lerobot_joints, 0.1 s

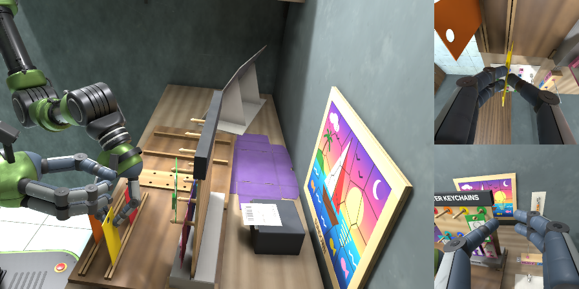R joints 60 5 127 93 -99 45, 482 -460 321, 100 -3 -8, -3 -100 0, 22, tips 0 -20 145, 12 19 147, -12 19 146. L joints -51 31 87 -6 -69 -132, 466 -331 134, -11 -48 -87, 97 -23 1, 0, tips 0 8 145, 12 -7 147, -12 -7 147. Torso joints 585. Base. Camera 565 -845 614, 16 85 -50, 99 -13 9
{"right_j1.pos": 59.9, "right_j2.pos": 5.0, "right_j3.pos": 127.4, "right_j4.pos": 93.1, "right_j5.pos": -98.5, "right_j6.pos": 45.3, "right_grip.pos": 17, "right_thumb_x.pos": 0.0, "right_thumb_y.pos": -20.2, "right_thumb_z.pos": 145.4, "right_index_x.pos": 11.5, "right_index_y.pos": 18.8, "right_index_z.pos": 146.5, "right_middle_x.pos": -11.5, "right_middle_y.pos": 19.0, "right_middle_z.pos": 146.3, "left_j1.pos": -51.4, "left_j2.pos": 30.8, "left_j3.pos": 86.8, "left_j4.pos": -6.0, "left_j5.pos": -69.3, "left_j6.pos": -131.7, "left_grip.pos": 0, "left_thumb_x.pos": 0.0, "left_thumb_y.pos": 7.8, "left_thumb_z.pos": 145.1, "left_index_x.pos": 11.5, "left_index_y.pos": -6.6, "left_index_z.pos": 146.8, "left_middle_x.pos": -11.5, "left_middle_y.pos": -7.0, "left_middle_z.pos": 146.7, "t1.pos": 585.5, "forward.pos": 0.0, "left.pos": 0.0, "turn_left.pos": 0.0}

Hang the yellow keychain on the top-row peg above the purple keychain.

{"right_j1.pos": 59.9, "right_j2.pos": 5.0, "right_j3.pos": 127.4, "right_j4.pos": 93.1, "right_j5.pos": -98.5, "right_j6.pos": 45.3, "right_grip.pos": 17, "right_thumb_x.pos": 0.0, "right_thumb_y.pos": -19.8, "right_thumb_z.pos": 145.5, "right_index_x.pos": 11.5, "right_index_y.pos": 19.1, "right_index_z.pos": 146.6, "right_middle_x.pos": -11.5, "right_middle_y.pos": 19.2, "right_middle_z.pos": 146.4, "left_j1.pos": -49.8, "left_j2.pos": 34.3, "left_j3.pos": 91.5, "left_j4.pos": -10.9, "left_j5.pos": -76.0, "left_j6.pos": -130.1, "left_grip.pos": 0, "left_thumb_x.pos": 0.0, "left_thumb_y.pos": 1.5, "left_thumb_z.pos": 142.6, "left_index_x.pos": 11.5, "left_index_y.pos": -1.7, "left_index_z.pos": 144.9, "left_middle_x.pos": -11.5, "left_middle_y.pos": -2.3, "left_middle_z.pos": 144.9, "t1.pos": 585.5, "forward.pos": 0.0, "left.pos": 0.0, "turn_left.pos": 0.0}
